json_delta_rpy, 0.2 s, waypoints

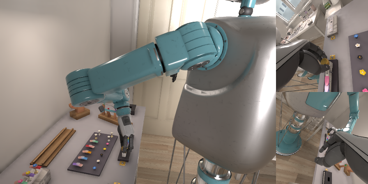R 423 -185 265, 0 0 -100, -51 86 0, 10, tips 15 29 124, 15 65 125, 6 43 74. L 271 262 57, 0 -1 -100, 98 -18 0, 17, tips 17 -30 124, 25 -63 125, 6 -62 125. Base. Camera -216 610 532, 73 -59 -35, -61 -79 7

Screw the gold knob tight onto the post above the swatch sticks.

{"right": {"position": {"x": -0.1, "y": -0.3, "z": 0.0}, "thumb": {"thumb_x": -0.5, "thumb_y": -0.1, "thumb_z": 0.1}, "index": {"index_x": -0.5, "index_y": 0.6, "index_z": 0.1}, "middle": {"middle_x": -0.1, "middle_y": 0.0, "middle_z": -0.6}}, "left": {"position": {"x": -0.3, "y": -0.7, "z": 0.1}, "rotation": {"roll": 0.1, "pitch": -0.2, "yaw": -0.5}, "grip": 0.04, "thumb": {"thumb_x": 0.0, "thumb_y": -1.0, "thumb_z": 0.0}, "index": {"index_x": 0.0, "index_y": 1.0, "index_z": 0.0}, "middle": {"middle_x": 0.0, "middle_y": 1.0, "middle_z": 0.0}}, "base": {"forward": 0.0, "left": -0.1, "turn_left": 0.0}}
